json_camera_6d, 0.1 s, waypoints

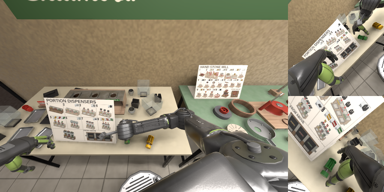R -119 234 611, 2 76 65, -27 -62 74, 71, tips 15 -11 123, 15 105 124, 6 44 80, -10 40 66, -22 39 59. L -393 230 366, 0 71 71, -24 69 -69, 59, tips 15 -10 125, 24 -84 125, 6 -84 126, -10 -40 66, -22 -39 60. Base. Head -21 45. Camera 676, 0 -71 -70
{"right": {"position": [-0.119, 0.234, 0.611], "rotation": [-0.962, 0.193, -0.194, -0.273, -0.616, 0.739], "gripper": 0.071, "thumb": [0.015, -0.011, 0.123], "index": [0.015, 0.105, 0.124], "middle": [0.006, 0.044, 0.080], "ring": [-0.010, 0.040, 0.066], "little": [-0.022, 0.039, 0.059]}, "left": {"position": [-0.393, 0.230, 0.366], "rotation": [0.971, 0.167, -0.170, -0.238, 0.686, -0.687], "gripper": 0.059, "thumb": [0.015, -0.010, 0.125], "index": [0.024, -0.084, 0.125], "middle": [0.006, -0.084, 0.126], "ring": [-0.010, -0.040, 0.066], "little": [-0.022, -0.039, 0.060]}, "base": [0.000, 0.000, 0.000], "head": [-0.375, 0.782]}

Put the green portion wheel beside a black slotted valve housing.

{"right": {"position": [-0.119, 0.235, 0.612], "rotation": [-0.963, 0.188, -0.191, -0.267, -0.617, 0.740], "gripper": 0.069, "thumb": [0.015, -0.009, 0.124], "index": [0.015, 0.103, 0.125], "middle": [0.006, 0.044, 0.075], "ring": [-0.010, 0.040, 0.065], "little": [-0.021, 0.039, 0.059]}, "left": {"position": [-0.392, 0.230, 0.366], "rotation": [0.973, 0.162, -0.164, -0.230, 0.688, -0.688], "gripper": 0.059, "thumb": [0.015, -0.010, 0.125], "index": [0.024, -0.084, 0.125], "middle": [0.006, -0.085, 0.126], "ring": [-0.010, -0.040, 0.065], "little": [-0.021, -0.039, 0.059]}, "base": [0.000, -0.001, 0.000], "head": [-0.375, 0.782]}
